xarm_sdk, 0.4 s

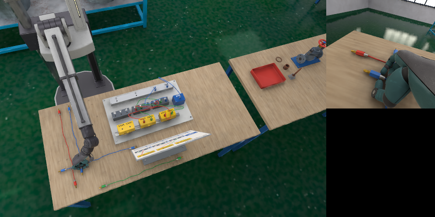R 878 -90 797, 44 -3 -90, -7 -100 0, 3, tips 18 32 104, 18 63 105, 6 37 87, -9 31 78, -18 32 70. Base. Camera 1256 192 2276, -37 23 -90, 36 93 9
arm.set_servo_cartesian([877.9, -89.6, 796.6, 179.9, -26.4, -4.2])
arm.set_gripper_position(24)
arm.move_thumb(18.0, 32.3, 104.1)
arm.move_index(18.5, 63.3, 104.6)
arm.move_middle(6.3, 36.6, 86.9)
arm.move_ring(-8.9, 31.3, 78.5)
arm.move_little(-18.3, 32.0, 70.4)
base.move(0.0, 0.0, 0.0)

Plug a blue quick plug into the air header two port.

arm.set_servo_cartesian([877.8, -89.6, 795.6, 179.9, -26.3, -4.2])
arm.set_gripper_position(0)
arm.move_thumb(17.0, 36.8, 104.1)
arm.move_index(19.0, 57.2, 103.6)
arm.move_middle(6.3, 36.7, 87.1)
arm.move_ring(-9.6, 31.3, 77.9)
arm.move_little(-17.4, 32.5, 70.8)
base.move(0.0, -0.1, 0.0)
